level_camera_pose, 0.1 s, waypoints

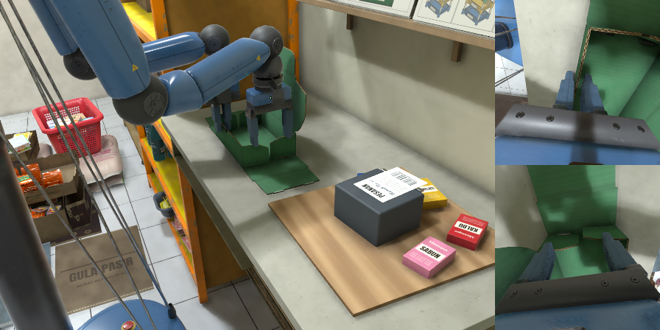R 28 458 966, 1 100 1, -92 1 -38, 78. L -97 471 1075, 0 100 -1, 93 1 37, 16. Base. Camera 1401, -3 48 87, 100 6 0
R507615491501600501408501462078 L476618519500600499593501537016 B500500500

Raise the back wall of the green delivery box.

R507616491501600500408501462078 L476618519500600499592501539022 B500501500
